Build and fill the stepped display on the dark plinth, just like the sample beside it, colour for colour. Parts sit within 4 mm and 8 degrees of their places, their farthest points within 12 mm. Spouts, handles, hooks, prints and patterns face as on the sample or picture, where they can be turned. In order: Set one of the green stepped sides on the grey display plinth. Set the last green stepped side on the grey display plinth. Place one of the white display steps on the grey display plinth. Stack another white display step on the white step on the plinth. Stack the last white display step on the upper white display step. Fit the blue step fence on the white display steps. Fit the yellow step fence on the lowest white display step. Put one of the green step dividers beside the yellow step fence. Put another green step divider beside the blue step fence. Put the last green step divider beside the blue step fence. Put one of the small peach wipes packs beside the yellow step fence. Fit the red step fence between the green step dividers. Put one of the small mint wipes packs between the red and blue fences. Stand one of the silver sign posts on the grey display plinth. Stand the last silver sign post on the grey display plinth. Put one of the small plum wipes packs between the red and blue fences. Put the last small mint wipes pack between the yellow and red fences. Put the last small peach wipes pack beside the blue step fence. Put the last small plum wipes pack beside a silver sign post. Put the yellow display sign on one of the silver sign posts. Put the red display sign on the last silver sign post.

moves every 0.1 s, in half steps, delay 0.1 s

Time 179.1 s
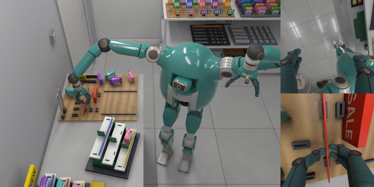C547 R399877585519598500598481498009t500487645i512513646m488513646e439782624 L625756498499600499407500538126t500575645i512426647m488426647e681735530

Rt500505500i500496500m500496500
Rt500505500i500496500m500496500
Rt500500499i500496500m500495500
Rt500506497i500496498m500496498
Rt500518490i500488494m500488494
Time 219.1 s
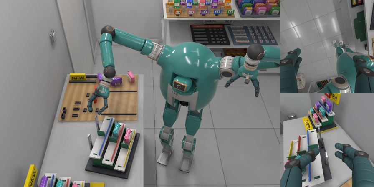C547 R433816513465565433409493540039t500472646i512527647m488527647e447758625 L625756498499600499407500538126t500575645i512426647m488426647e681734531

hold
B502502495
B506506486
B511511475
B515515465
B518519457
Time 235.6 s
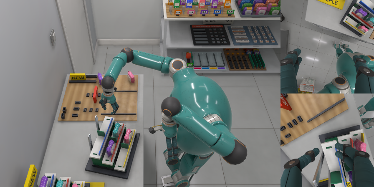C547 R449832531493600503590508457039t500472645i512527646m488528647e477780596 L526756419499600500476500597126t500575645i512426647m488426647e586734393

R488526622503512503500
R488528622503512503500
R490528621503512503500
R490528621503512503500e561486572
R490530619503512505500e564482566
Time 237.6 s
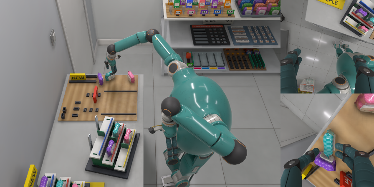C547 R439862652484597518564524427039t500472645i512527646m488528647e518778643 L526756419499600500476500597126t500575645i512426647m488426647e586734393

R500500500
hold
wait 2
R498504500500504500500
R496512499
R494524499500504500500e487510495
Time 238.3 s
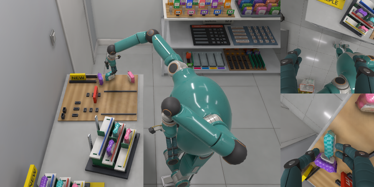C547 R439863652484597518563524426039t500472645i512527646m488528647e517778643 L526756419499600500476500597126t500575645i512426647m488426647e586734393

R496536501500506500500e484512493
R496538501
R498532500t500504500i500497500m500496500
R502522500t500512500i500489500m500488500
Rm500488500
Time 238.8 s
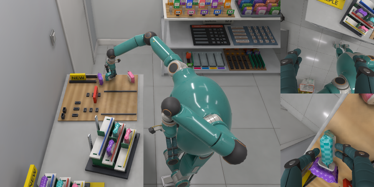C547 R438872652485597519561524425035t500474645i512526646m488526647e514782642 L526756419499600500476500597126t500575645i512426647m488426647e586734393

Rt500502500i500499500m500499500
R500498502t500503499i500497500m500496499
R500490502t500504499
R500478500i500496499m500495499
R500458498
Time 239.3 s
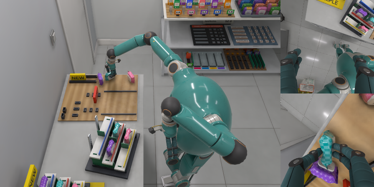C547 R438871652485597519561524425021t500481645i512520647m488519647e514782642 L526756419499600500476500597126t500575645i512426647m488426647e586734393

R500440498
R501428496
R504426489500498500500
R507434468500496500500i500498500
R510444442500494498500
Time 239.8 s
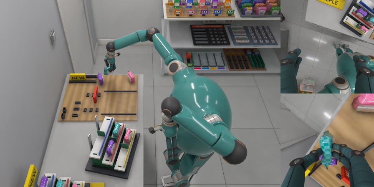C547 R438853650484597519562525425019t500482645i512519646m488518647e518775643 L526756419499600500476500597126t500575645i512426647m488426647e586734393

R514456415500492498500
R520466395498490500500t500502499
R521472385498488500500
R521472383500488498500
R520472381500488498500
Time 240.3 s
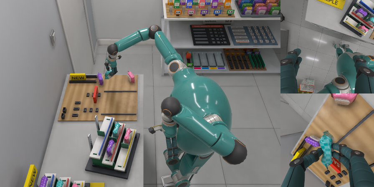C547 R443843624483597517569524431019t500483645i512518647m488518647e521770643 L526756419499600500476500597126t500575645i512426647m488426647e586734393

R520472381500488498500
R521472383500488498500e461504480
R520472381498488498500e454508476
R522470380498488498500e446514469
R523472382500488498500e437514459
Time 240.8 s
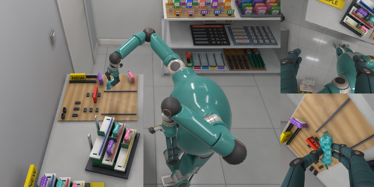C547 R449835590482597514576523439018t500483645i512518647m488518647e511772638 L526756419499600500476500597126t500575645i512426647m488426647e586734393

R521470383500488498500
R520472381500488498500
R520472381498488500500
R520472381498488498500
R523474382500486498500
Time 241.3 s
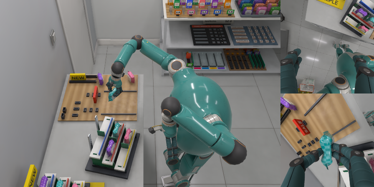C547 R455827558481597512583523448018t500483645i512518647m488518647e492776623 L526756419499600500476500597126t500575645i512426647m488426647e586734393

R522476380500486500500
R522484380500488500500e453478400
R520490381500488498500e462470396
R520494379498488498500e468484392
R522500378498488498500
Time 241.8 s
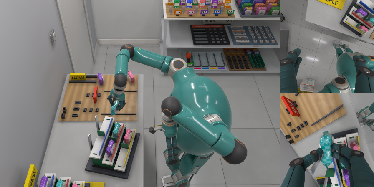C547 R460822524481598509589522459018t500483645i512518647m488518647e477773596 L526756419499600500476500597126t500575645i512426647m488426647e586734393

R522498378500488500500
R522498378500488500500
R524500380498486500500
R523502382498486500500
R520508387498488500500
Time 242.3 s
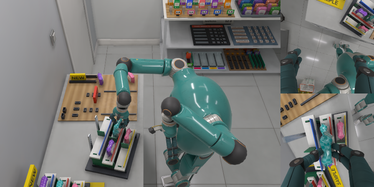C547 R467823491480598507593521470018t500483645i512518647m488518647e473773564 L526756419499600500476500597126t500575645i512426647m488426647e586734393

R518518396498490500500
R515534421498492500500e519512428
R509550449500494500500e512518454
R503562475
R500566492
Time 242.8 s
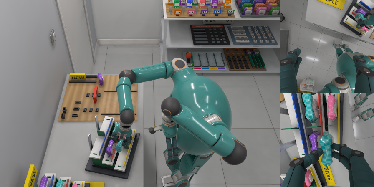C547 R470832469480598506595520477018t500483645i512518647m488518647e478776541 L526756419499600500476500597126t500575645i512426647m488426647e586734393

R498562500498500500500
R500558502
R500542502
R500524500
R500510500
